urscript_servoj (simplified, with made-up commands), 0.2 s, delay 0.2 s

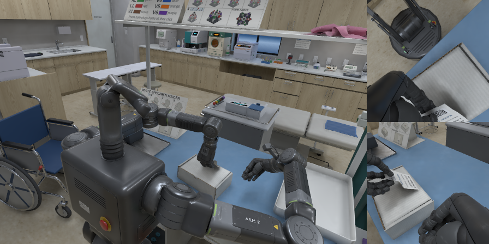R joints 65 66 -53 88 116 -77 -1, 448 -299 165, -41 45 -79, 84 53 -14, 0, tips 15 41 124, 21 51 126, 4 50 125, -13 51 122, -28 53 109. L joints 98 -6 -90 74 90 -94 -107, 468 -102 157, 67 -1 -74, 73 -15 66, 0, tips 15 -38 124, 21 -49 125, 4 -52 124, -13 -48 122, -28 -59 109. Torso joints 309. Base. Camera -324 -454 788, 75 48 -45, 56 -83 4
right: servoj([1.1282, 1.1598, -0.9304, 1.5339, 2.0293, -1.3444, -0.0151])
right: rq_move(255)
right: set_thumb([0.015, 0.041, 0.124])
right: set_index([0.021, 0.051, 0.126])
right: set_middle([0.004, 0.050, 0.125])
right: set_ring([-0.013, 0.051, 0.122])
right: set_little([-0.028, 0.053, 0.109])
left: servoj([1.7120, -0.1117, -1.5778, 1.2865, 1.5752, -1.6488, -1.8709])
left: rq_move(255)
left: set_thumb([0.015, -0.038, 0.124])
left: set_index([0.021, -0.049, 0.125])
left: set_middle([0.004, -0.052, 0.124])
left: set_ring([-0.013, -0.048, 0.122])
left: set_little([-0.028, -0.059, 0.109])
set_torso([0.309])
set_base([0.000, 0.000, 0.0000])

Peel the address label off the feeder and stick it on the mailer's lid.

right: servoj([1.1893, 1.0071, -0.9669, 1.4345, 1.9967, -1.3501, 0.0390])
right: set_thumb([0.015, 0.044, 0.123])
right: set_index([0.021, 0.048, 0.125])
right: set_middle([0.004, 0.049, 0.124])
right: set_little([-0.027, 0.054, 0.109])
left: servoj([1.6815, -0.0969, -1.5964, 1.3519, 1.5533, -1.6270, -1.8192])
left: set_thumb([0.015, -0.043, 0.123])
left: set_index([0.021, -0.050, 0.125])
left: set_middle([0.004, -0.050, 0.124])
left: set_ring([-0.013, -0.047, 0.122])
left: set_little([-0.027, -0.059, 0.109])
